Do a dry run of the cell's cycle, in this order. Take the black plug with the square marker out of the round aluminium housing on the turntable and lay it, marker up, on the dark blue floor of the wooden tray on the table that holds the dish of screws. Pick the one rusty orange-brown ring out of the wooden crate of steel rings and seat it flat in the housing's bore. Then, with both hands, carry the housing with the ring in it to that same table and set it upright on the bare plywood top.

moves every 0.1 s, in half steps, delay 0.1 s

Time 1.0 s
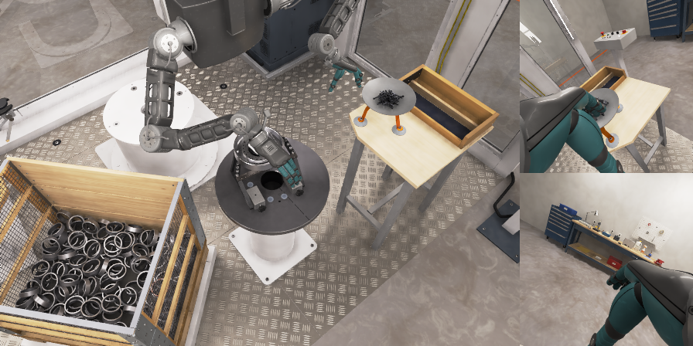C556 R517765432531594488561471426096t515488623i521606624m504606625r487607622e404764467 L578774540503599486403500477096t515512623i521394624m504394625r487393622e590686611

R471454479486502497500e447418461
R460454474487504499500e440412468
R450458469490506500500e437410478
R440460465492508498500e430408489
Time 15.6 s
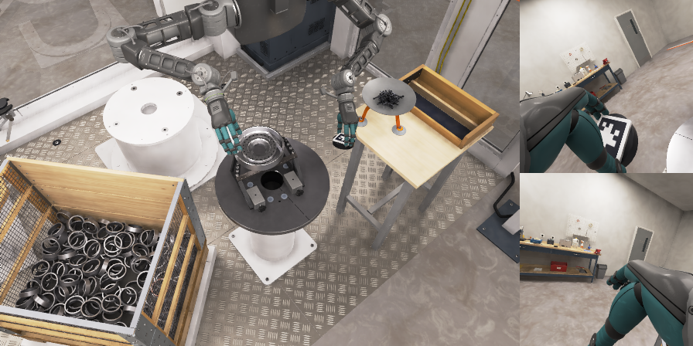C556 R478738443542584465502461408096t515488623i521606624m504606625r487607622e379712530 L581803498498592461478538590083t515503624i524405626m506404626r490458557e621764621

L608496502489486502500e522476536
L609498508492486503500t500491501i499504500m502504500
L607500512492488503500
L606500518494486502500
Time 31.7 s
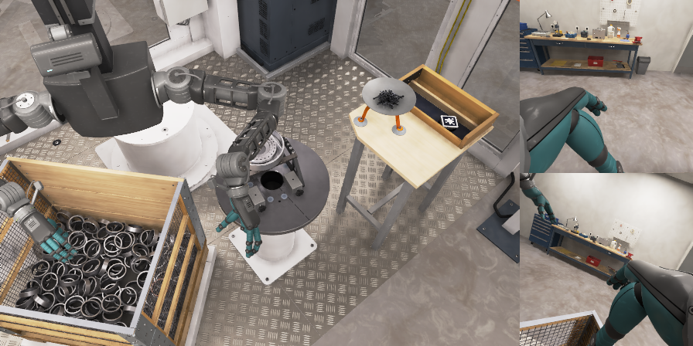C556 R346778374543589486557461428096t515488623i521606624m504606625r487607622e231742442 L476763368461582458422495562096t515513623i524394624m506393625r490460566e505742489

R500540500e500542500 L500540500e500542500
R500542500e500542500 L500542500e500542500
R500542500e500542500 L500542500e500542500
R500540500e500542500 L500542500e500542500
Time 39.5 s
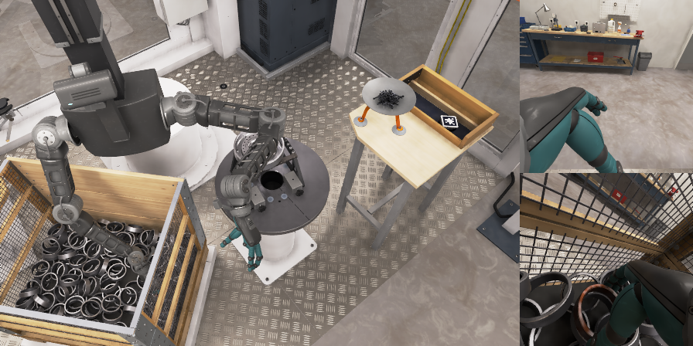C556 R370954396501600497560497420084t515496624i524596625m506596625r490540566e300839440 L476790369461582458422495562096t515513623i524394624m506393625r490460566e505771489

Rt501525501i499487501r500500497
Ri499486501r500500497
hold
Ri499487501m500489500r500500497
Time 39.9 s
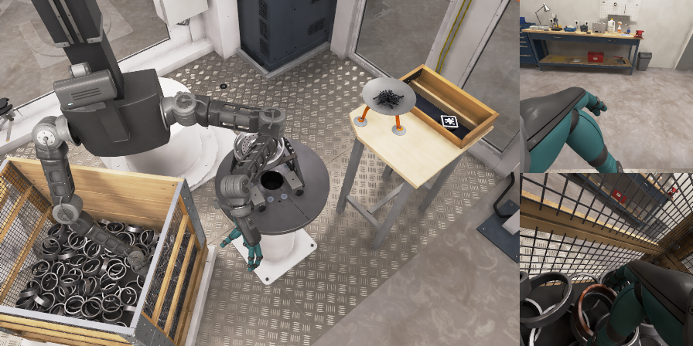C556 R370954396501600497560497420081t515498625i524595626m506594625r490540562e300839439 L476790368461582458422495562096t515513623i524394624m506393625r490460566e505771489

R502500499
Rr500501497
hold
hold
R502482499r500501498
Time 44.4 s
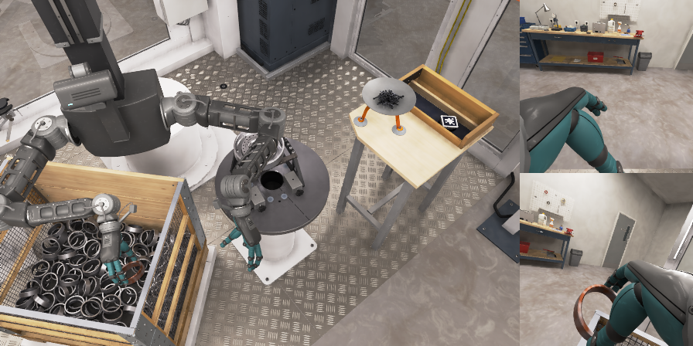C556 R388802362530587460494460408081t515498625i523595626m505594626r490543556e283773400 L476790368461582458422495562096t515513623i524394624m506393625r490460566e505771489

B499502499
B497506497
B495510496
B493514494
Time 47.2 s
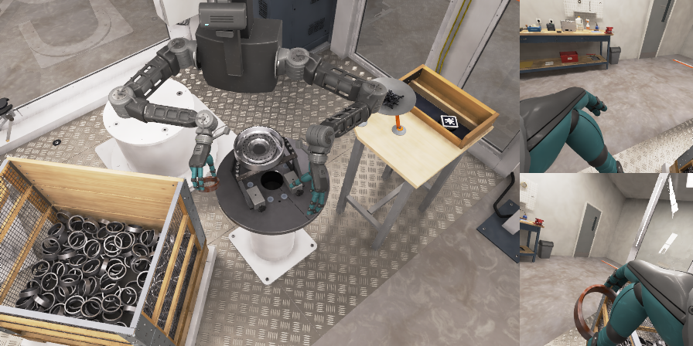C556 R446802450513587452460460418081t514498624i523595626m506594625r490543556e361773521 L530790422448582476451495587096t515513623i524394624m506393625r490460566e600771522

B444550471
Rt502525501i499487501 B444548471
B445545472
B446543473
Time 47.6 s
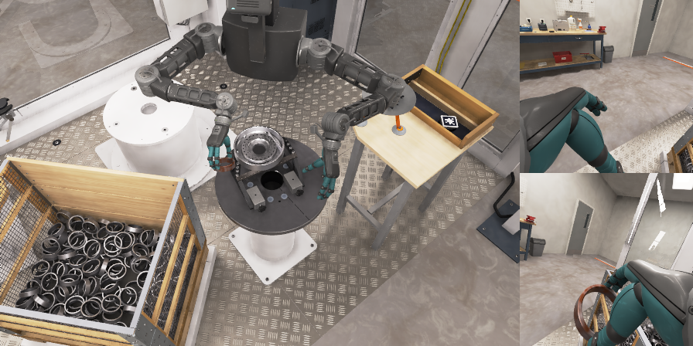C556 R459802472509587451453460421081t514498624i524595626m506594625r490543556e381773551 L541790438446582480459495591096t515513623i524394624m506393625r490460566e619771530

B447540474
B448538475
B449535476
B451532477
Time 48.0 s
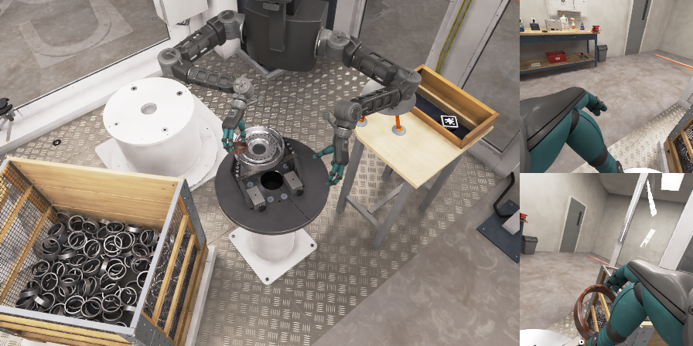C556 R471802492505587450447460425081t514498624i524595626m506594625r490543556e400773577 L550790452445582485466495594096t515513623i524394624m506393625r490460566e636771538

B454530479
Rt503525501 B457527480
B460524481
B463521483
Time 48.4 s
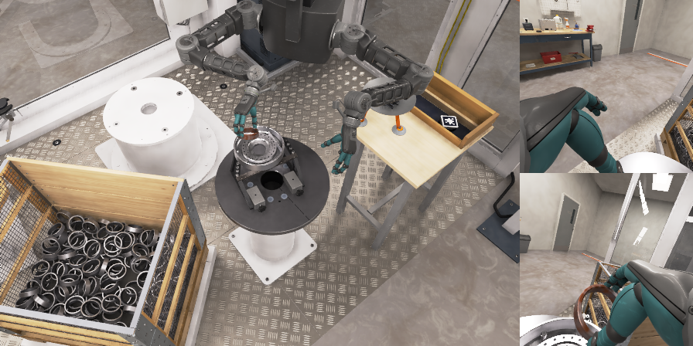C556 R481802510502587450442460429081t515498624i524595626m506594625r490543556e416773599 L557790464444582488472495596096t515513623i524394624m506393625r490460566e649771546

B466519485
B470517486
B473514487
B477511489
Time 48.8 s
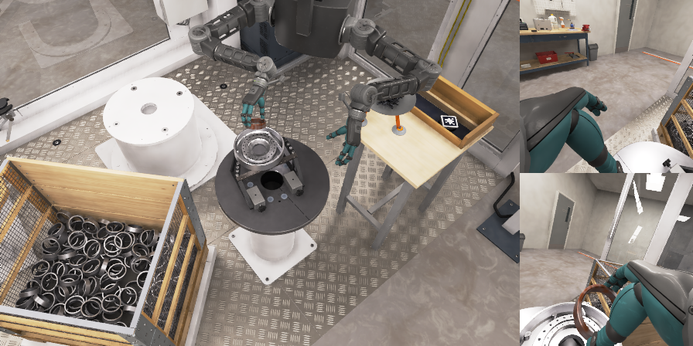C556 R488802522500587450439460431081t516498625i524595626m506594625r490543556e427773615 L562790473443582491476495597096t515513623i524394624m506393625r490460566e658771551

B481510492
R499498498 B485508494
B489505495
B494503497
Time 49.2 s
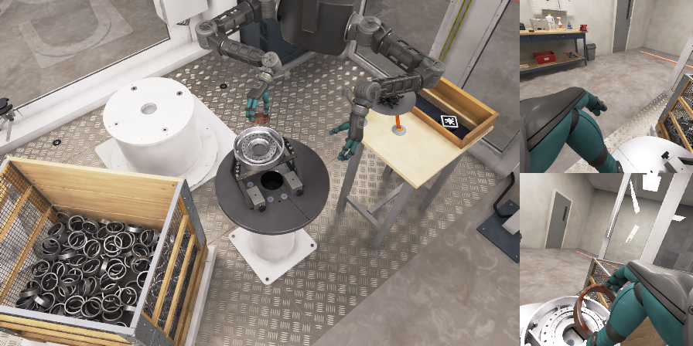C556 R492802529499587450438460433081t516498625i524595626m506594625r490543556e435773625 L565790479443582492479495598096t515513623i524394624m506393625r490460566e663771554

hold
hold
hold
hold
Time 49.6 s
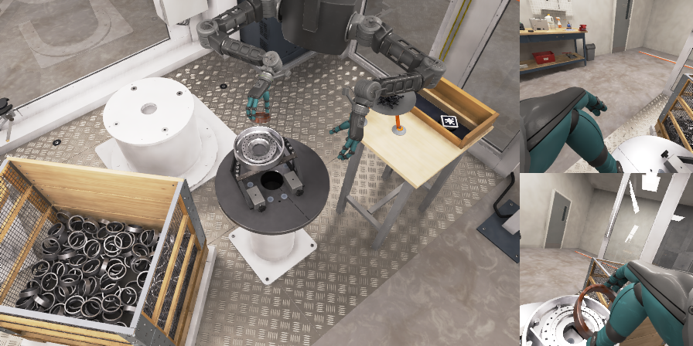C556 R492802529498587450437460433081t516498625i524595626m506594625r490543556e435773626 L565790479443582492479495598096t515513623i524394624m506393625r490460566e663771554

R500500500
R499506488509500499500
R498516472519502499500
R496524459528504498500
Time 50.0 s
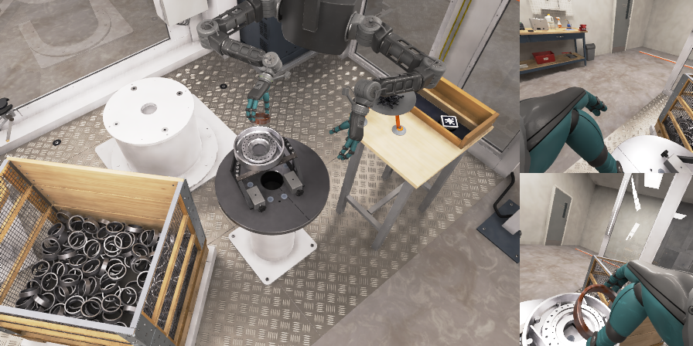C556 R492803528499589454437463431081t516498625i524595626m506594625r490543556e436773625 L565790479443582492479495598096t515513623i524394624m506393625r490460566e663771554

R496532452533504499500
R497534449535502498500t500525501
R499534448537502497500
R497536449535504498500
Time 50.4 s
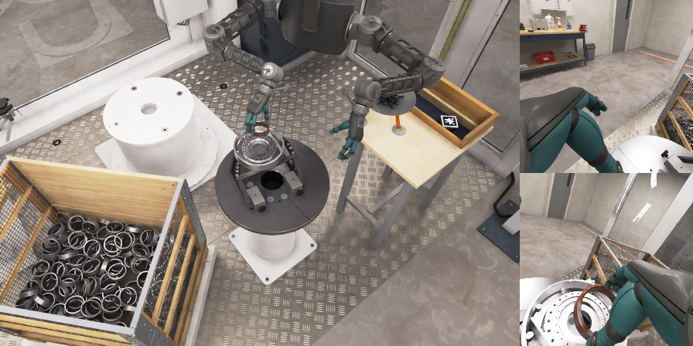C556 R491811519499597477435482426081t515498625i524595626m506594625r490543556e443773616 L565790479443582492479495598096t515513623i524394624m506393625r490460566e663771554

R496536455531504499500e555496453
R496538466523502499500e544500465
R498538479514502500500e528504481
R498538489507500500500
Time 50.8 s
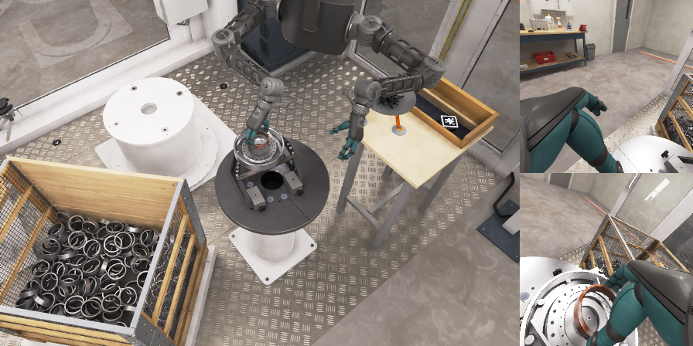C556 R491819511500600498433498426081t515498625i524595626m506594625r490543556e454773607 L565790479443582492479495598096t515513623i524394624m506393625r490460566e663771554

R499532496503500501500
R501520497
hold
hold
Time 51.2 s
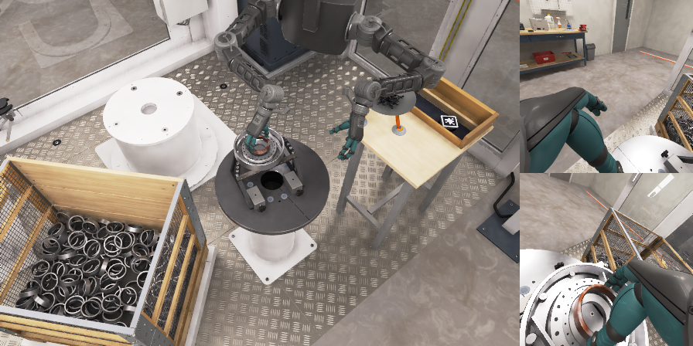C556 R491825511500600500433500426081t515498625i524595626m506594625r490543556e456775606 L565790479443582492479495598096t515513623i524394624m506393625r490460566e663771554

hold
hold
hold
R498496501
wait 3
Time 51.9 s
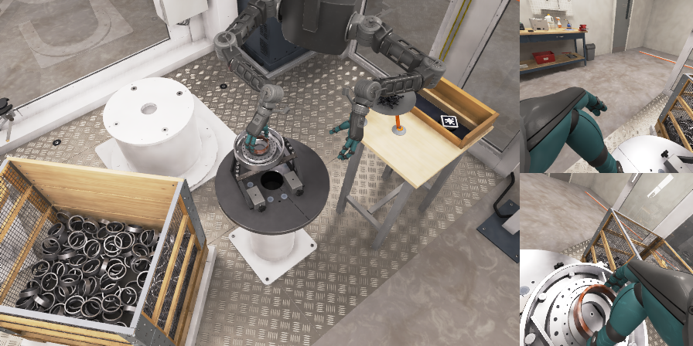C556 R490825511500600500433500426081t515498625i524595626m506594625r490543556e456775606 L565790479443582492479495598096t515513623i524394624m506393625r490460566e663771554

R499500498
R500504500
R498508501
R500510500
R500510500
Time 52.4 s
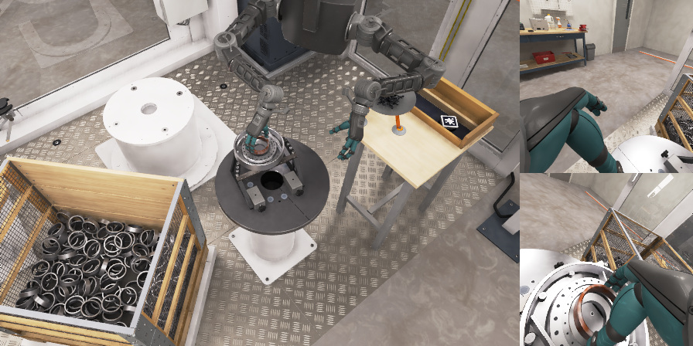C556 R490826511500600500433500426081t515498625i524595626m506594625r490543556e456776606 L565790479443582492479495598096t515513623i524394624m506393625r490460566e663771554

R500508500
R500508500
R500510500
R500510500
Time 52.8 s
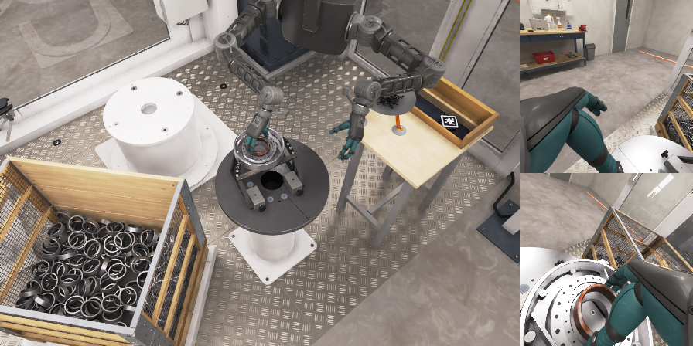C556 R490828511500600500433500426081t515498625i524595626m506594625r490543556e456777606 L565790479443582492479495598096t515513623i524394624m506393625r490460566e663771554

R500510500
R499510498
R499510498
R500498500
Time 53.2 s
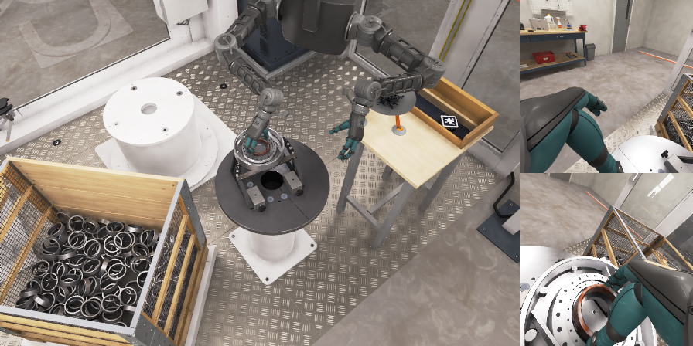C556 R490830511500600500433500426081t515498625i524594626m506594625r490543556e456778606 L565790479443582492479495598096t515513623i524394624m506393625r490460566e663771554

hold
hold
R500498500
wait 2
Rt501521501i499490501m500492500
Rt501515501i499492500m500495500
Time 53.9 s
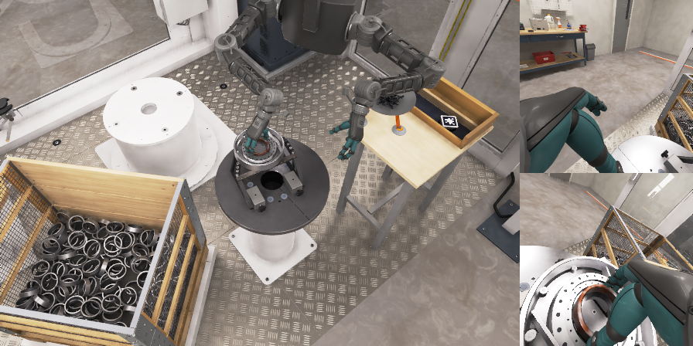C556 R490830511500600500433500426081t515498625i524595626m506594625r490543556e456778606 L565790479443582492479495598096t515513623i524394624m506393625r490460566e663771554

Rt501511501i499494500m500496500
Rt501505500i499497500m501499500r500500499
Rt500501500i500499500m501501500r500499502
Rr500498504
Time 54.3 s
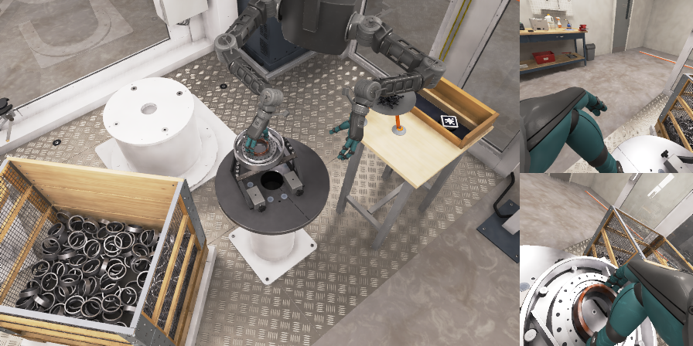C556 R490830511500600500433500426083t515497624i524596625m506595625r490543556e456778606 L565790479443582492479495598096t515513623i524394624m506393625r490460566e663771554

Rr500498506
hold
R500502500t500502500 Lt500494501i500508501m500507500
R500498500t500501500i500499500r500500499 L492504503503498501500t500488501i500516501m500513500
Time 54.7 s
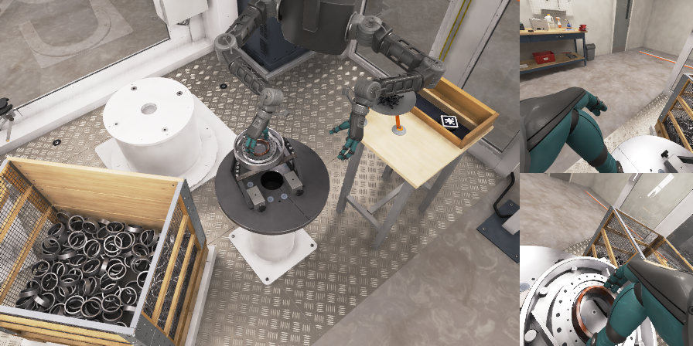C556 R490830511500600500433500426084t515496624i524596625m507596625r490541561e456778606 L565790479443582492479495598096t515513623i524394624m506393625r490460566e663771554

R500492500t500499500i500501500m500501500r500501497 L483510504503496501500t500487501m501513500
R500476500t500496500i500504500m500504500 L475514505504494499500t501488501i500512500m501513500
R498464501499502498500i500506500m500505500r500500499 L468518507507494500500i500513500m500512500
R490454507497512495500r500499503 L467518508508492502500t500497499i500513500m500512500
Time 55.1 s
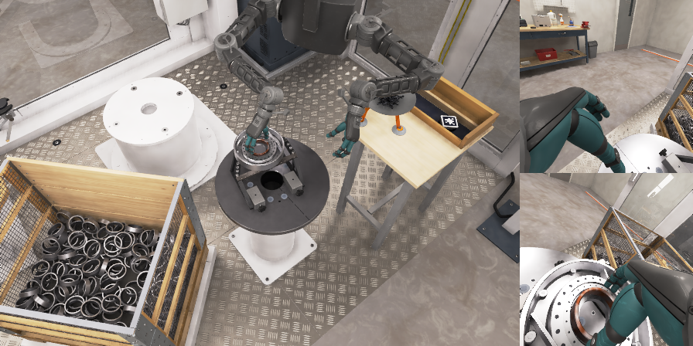C556 R490827511500600499433500426089t515494624i524599625m507598625r490542559e456777606 L561792480443582492476492597071t515497627i524412625m507410625r490460566e661772553

R483450514494520492500i500501500r500499505 L467520508508492502500t500498498i500512500m500512500
R480454516493524490500r500499505 L470518506507492500500t500492499i500510500m500512500
R480464516493526490500r500500504 L475514505504494499500t500490500i500505500m500510500
R486474512494520492500e487486509 L482510505503496501500t500489500i500504500m500505500
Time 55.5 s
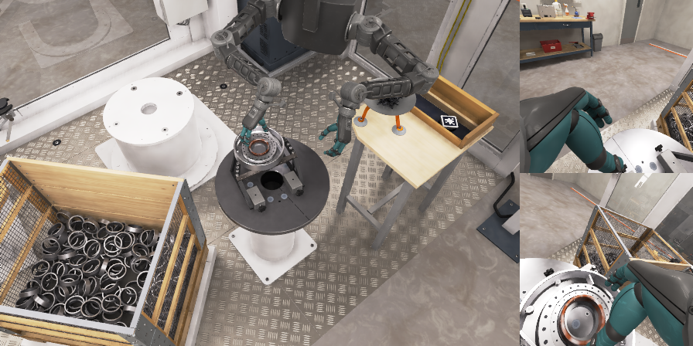C556 R487817513506600495423501436093t515492624i524601625m507600625r490540564e453775608 L555796481443582494470487595050t515491624i524427625m506425625r490460566e655774549

R491484508497514495500e492490506 L488508503503498501500t500489500m500503500
R496492505 Lt500497500i500502500m500502500
L498502501502500499500t501484497i499509498m500510497r500500498
L500500500t500497500i500502500m500501500r500500501
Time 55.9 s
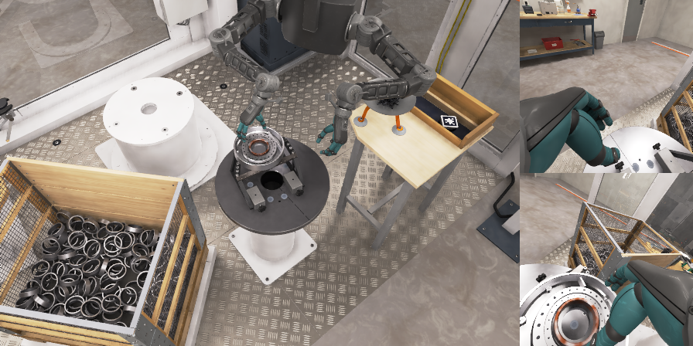C556 R486814515508599492418502443093t515492624i524601625m507601625r490541566e451773609 L552797482443582494469485594036t515481625i524430625m506430625r490460566e653774547

R500500500 Lt501481496i499507498m500507498r500500499
R498500501499502498500t500508501i500493501m500494500 Lt499503501i500495501m500495502r500500501
R493502504497508495500t500514501i500487501m500488500 L492504503501498502500
R490502510496516493500t500513500i500487500m500488500 L482510505503494501500
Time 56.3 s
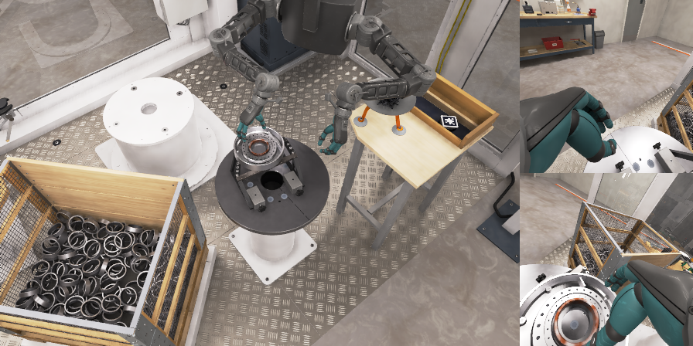C556 R485814515509599491417503445080t515499625i524594626m507595625r490541566e451774610 L552797482443582494469485594026t515473624i523432625m506432625r490460565e652775547

R483504514493524490500t500510500i500490500m500488500 L473516506507492500500
R480504516492530488500t500509500i500490500m500488500 L467518505507492500500
R479506519491532487500t500511500i500489500m500488500 L462522509508492502500
R479506519491532487500t500510500i500489500m500488500 L457526512510490500500
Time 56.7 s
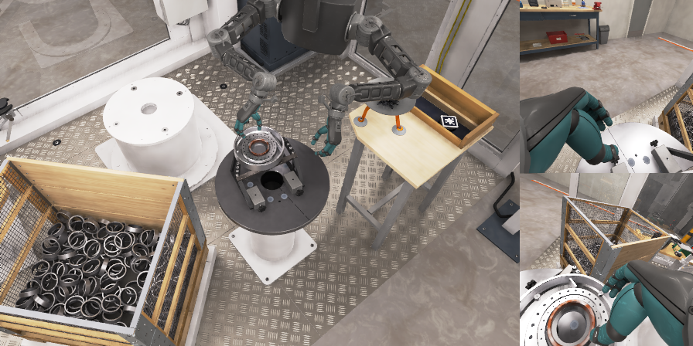C556 R482815518514598484409506460056t515510625i524582626m507581626r490541566e449776612 L546800483443582495464481591032t515477624i523430625m506430625r490460566e648776545

R477508520491532487500t500509500i500494500m500495500 L455526511510490500500e456502481
R479506519491534487500t500508500i500494500m500495500 L452526511510488500500
R479504519490534485500t501509498i499493498m500494498e483512518 L453524510510488500500
R479506519490532485500t500503500i500497500m500497500e483510518 L455528511510490500500
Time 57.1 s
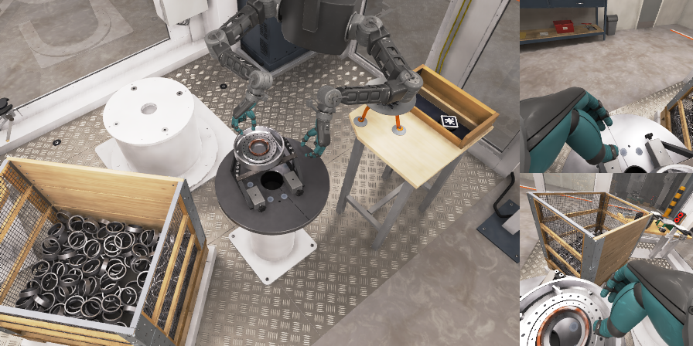C556 R478816521518595473403514482036t515521625i524572626m507572625r490541566e446779615 L537806486443582497457474586032t515477624i523430625m506430625r490460566e639777541

R477506520491532487500t501513497i499493499m500493498r500500499 L455528511510490500500
R482506520491532487500t499498501i500502501m500501501r500499501 L455528511510488500500
R482506520491532487500i500502500 L453526510511488502500
R479506519491532487500r500500501 L453526510511490502500
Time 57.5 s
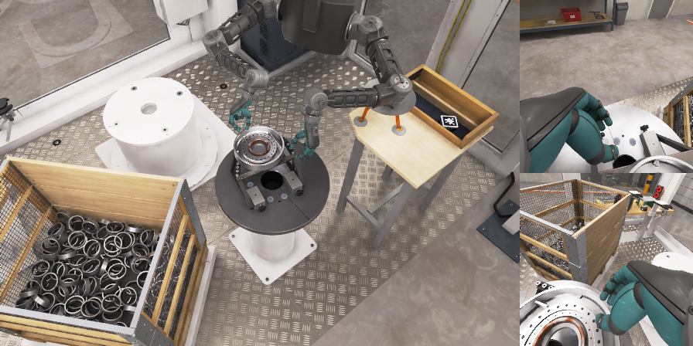C556 R474817525520590462403523504025t515528624i523568625m507568625r490540566e442782619 L527812488443582498450468580032t515477624i523430625m506430625r490460566e629779539

R479508519491532487500t500497500 L456524510510490500500
R479506519491532487500 L461522510509490499500
R482506520491532487500e490512517 L468518507507492500500
R484506516491530487500e490510517 L473514506506494501500
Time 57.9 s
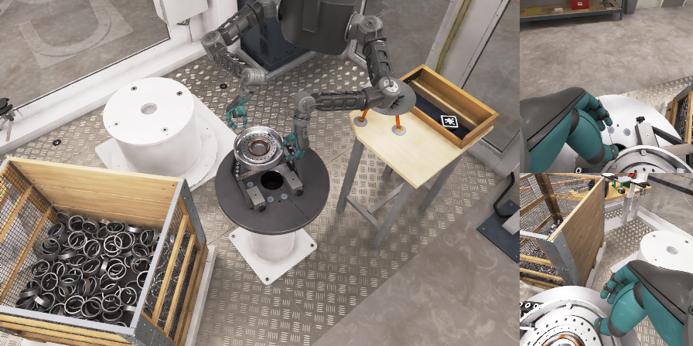C556 R469818529518585451409534524032t515523624i523571625m507570625r490540566e440786622 L518817491443582500445462574032t515477624i523430625m506430625r490460566e619782537

R487504513493522490500 L482512505506496501500
R491504508496516493500 L486508505503496501500
L493504500
hold
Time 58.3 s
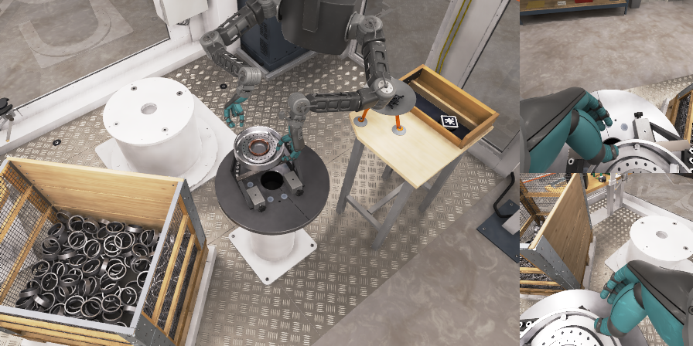C556 R467819531516582444416541536032t515523624i523571625m507570625r490540566e439788625 L514819492442582500443459571032t515477624i523430625m506430625r490460566e614783537

R500500500
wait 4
R501500502 L503500501
hold
hold
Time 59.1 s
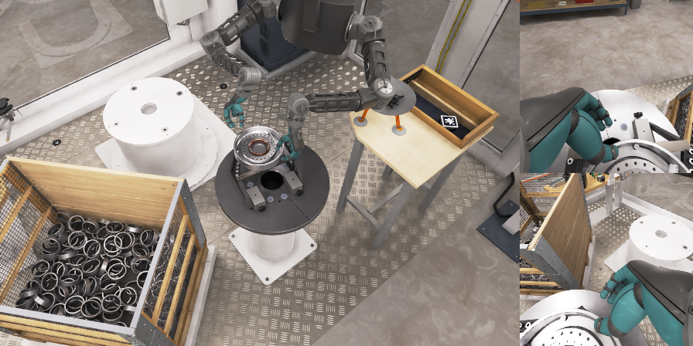C556 R467819531516582445416540536032t515523624i523571625m507570625r490540566e438788625 L515819491442582500443459571032t515477624i523430625m506430625r490460566e614783537

hold
R504516492t500501500 L496516508t500499500m500501500
R512532485500498500500t501508499i500497500m500496499r500500499 L491532516502498499500t501492499i500503500m500504499
R513540487t500502500i500498500m500498500r500499500 L491540518t500499500i501500500m500501500
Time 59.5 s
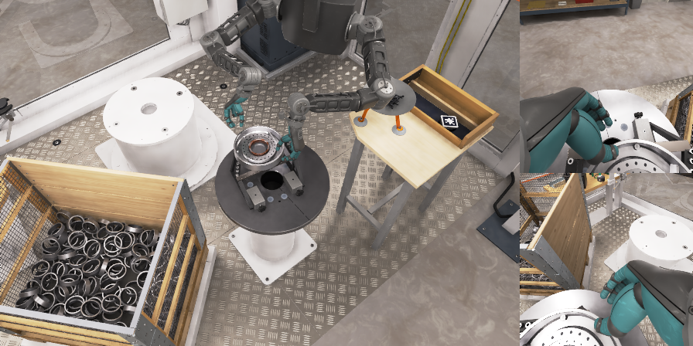C556 R467820531516582445416541536032t515523624i523571625m507570625r490540566e439789625 L514820492442582500443459571032t515477624i523430625m506430625r490460566e614783537

R509538489500498500500t501510498i500495499m500495498r500500499 L493538512500498500500t501491498i500505499m500505498r500500499e497512502
R506536494t500498500i500499500m500501500r500500501 L496538508t500502500i501500500m500499500r500500501e501508502
R502534496 L499534503i500500501
R500530500t499495501 L500532500t499505501i500498500r500500501
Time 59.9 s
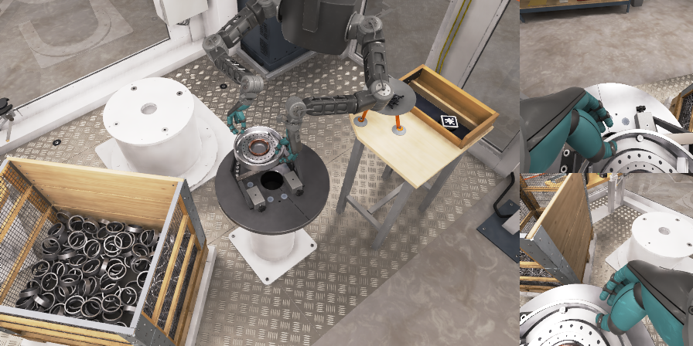C556 R469828528516582445415540535021t516531623i523567625m507566624r490540566e441792624 L513828495443582500442459570021t516470623i524433625m506434624r490460565e613786538

R499528503 L500528500
R500516500 L500516500
Rr500500499
hold
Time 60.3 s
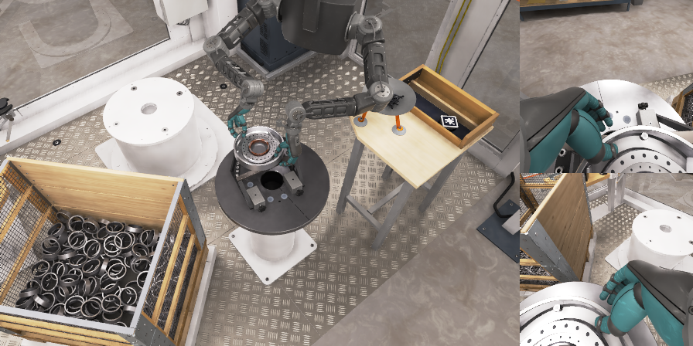C556 R469834528516582445416540535027t515526624i523568625m507568625r490540567e441795625 L513834495443582500442459570028t515475624i524432625m506432625r490460566e613788539

R500500500
Rt500505500i500496500m500496500 Lt500495500i500503500m500504500
hold
Ri500495500m500496500 Lt500495500m500504500
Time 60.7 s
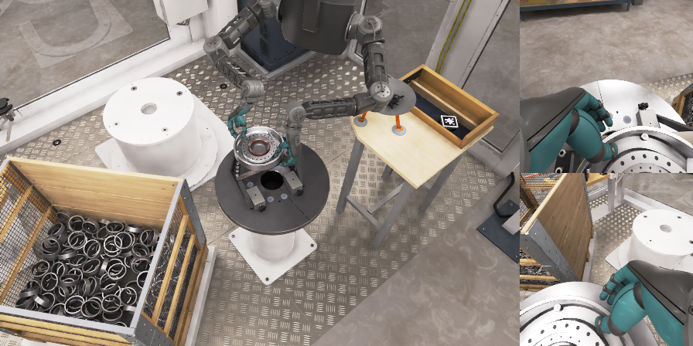C556 R469834528516582445415540535024t515528624i523566625m507567625r490540566e442795625 L513834495443582500442459570025t515473624i524433625m506433625r490460566e613788539

Rt500504500i500495500m500496500 Lt500496500i500503500m500504500
Rt500499500i500495500m500496500 Li500503500m500504500
Ri500495500m500496500 Lt500502500i500503500m500504500
Ri500495500m500496500 Lt500502500i500503500m500504500
